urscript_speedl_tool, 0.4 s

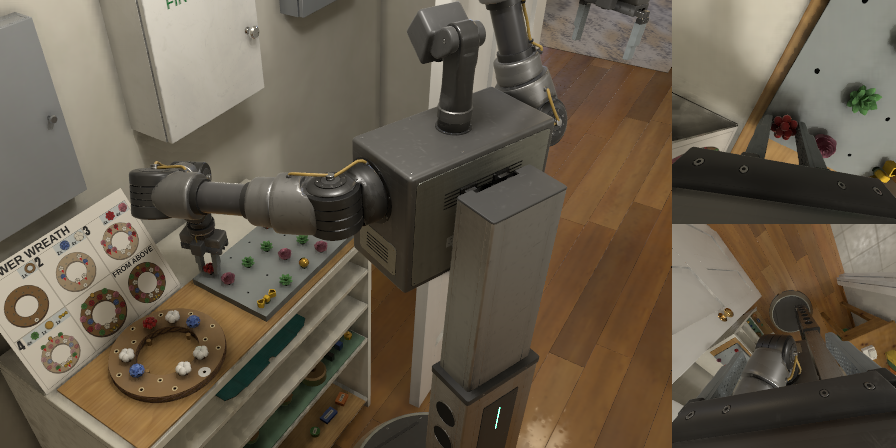R 524 545 1266, -10 99 -4, 61 3 -79, 110. L -365 1139 1277, 0 100 0, 96 0 -29, 33. Base. Camera 2031, -2 62 79, 100 3 0

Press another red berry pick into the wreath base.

speedl(in_tool([0.000, 0.000, 0.000, 0.00, 0.00, 0.00]), a=5) # right
rq_move(0) # right
speedl(in_tool([-0.089, -0.026, -0.131, 0.00, 0.00, 0.00]), a=5) # left
rq_move(255) # left
set_base([0.000, 0.000, 0.000])
